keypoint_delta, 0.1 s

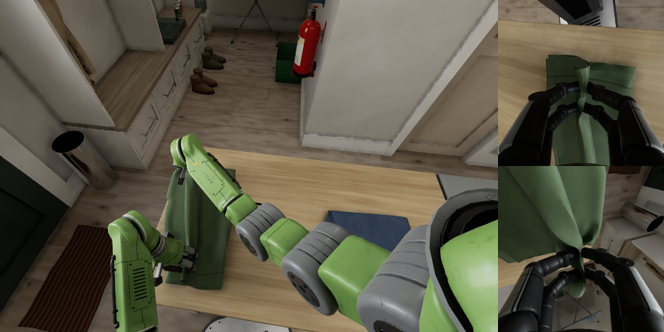R -228 722 537, -24 86 46, -94 -32 11, 1, tips 18 -10 143, 18 7 142, -18 9 143, -18 -7 142. L -187 769 185, 35 94 -6, -94 35 2, 0, tips 18 10 144, 18 -7 142, -18 -8 143, -18 7 143. Base. Camera 1655, 0 81 59, 100 0 0

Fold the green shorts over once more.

R491528500495497503504499502t500526484i500465475m500463473r500536475 L495512500504498499496501500t500471482i500536474m500538472r500462473 B500500500
